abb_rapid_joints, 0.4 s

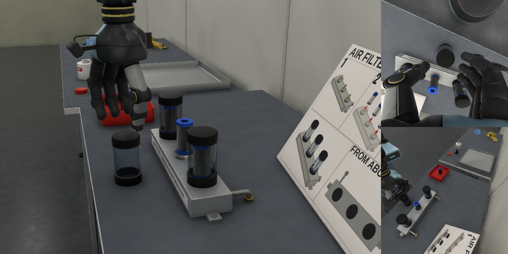R joints 49 28 54 123 -33 44 -95, 581 -30 153, 1 1 -100, -53 85 0, 70, tips 0 -47 176, 30 45 178, 0 45 178, -30 45 178. Torso joints 513. Camera 655 -830 425, 6 93 -36, 100 -7 0
MoveAbsJ [48.8,28.1,54.5,123.1,-32.7,44.1,-94.9], vmax, fine, tool0;
g_MoveTo 69.6;
Set_thumb [0.0,-47.4,175.8];
Set_index [30.3,45.5,177.9];
Set_middle [0.0,45.5,178.4];
Set_ring [-30.3,45.3,177.9];
Set_torso [513.2];

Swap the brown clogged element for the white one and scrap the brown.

MoveAbsJ [47.9,28.8,53.4,123.3,-33.6,43.5,-94.2], vmax, fine, tool0;
g_MoveTo 70.2;
Set_thumb [0.0,-47.5,175.7];
Set_index [30.3,45.8,177.9];
Set_middle [0.0,45.1,178.4];
Set_ring [-30.3,45.4,177.8];
